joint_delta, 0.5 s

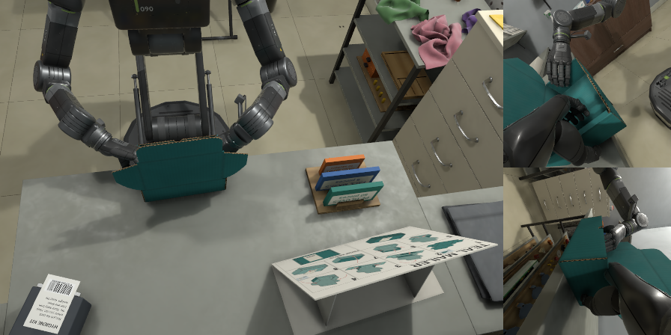R joints 23 25 -20 105 62 -55 -81, 525 -104 827, 69 16 -70, -3 98 20, 6, tips 16 47 123, 21 67 124, 4 70 125, -12 73 121, -28 77 109. L joints 45 22 -30 89 69 -91 -52, 486 105 826, 2 0 -100, -4 100 0, 57, tips 15 -13 125, 21 -85 125, 4 -83 125, -13 -82 122, -28 -84 109. Torso joints 255. Base. Camera 1074 31 1800, -49 16 -86, 16 98 9

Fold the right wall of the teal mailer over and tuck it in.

R491498490501472514485494t501512494i500496499m500498499r500498500l500500500 L521510510526517469528484t500495500i500507500m500506500r500508500l500509500 B500500500
